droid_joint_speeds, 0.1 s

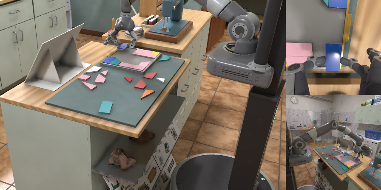R joints 3 58 -15 65 -2 67 -46, 758 -135 59, 3 1 -100, 99 13 4, 38, tips 0 -32 158, 30 107 169, 0 29 160, -30 107 170. Torso joints 780. Base. Camera -215 1496 756, 40 -78 -48, -88 -48 5

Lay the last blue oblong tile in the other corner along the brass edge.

[0.00, -0.01, 0.00, 0.01, 0.00, -0.01, 0.00, 0.85, 0.000, 0.000, 0.000, 0.000, 0.000, 0.000, 0.000, 0.000, 0.000, 0.000, 0.000, 0.000, 0.000, 0.000, 0.000, 0.00]
